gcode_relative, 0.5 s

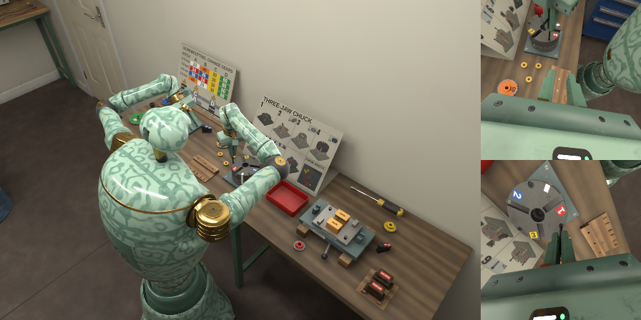R 446 51 151, 0 1 -100, -93 36 0, 5. L 396 230 231, 0 -71 -70, -100 0 0, 22. Base. Camera -298 -771 1212, 49 51 -71, 70 -72 -3

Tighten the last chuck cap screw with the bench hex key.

T1 G91 G1 X0.9 Y-0.2 Z10.3 A-0.7 B-0.2 C31.1 S0.4
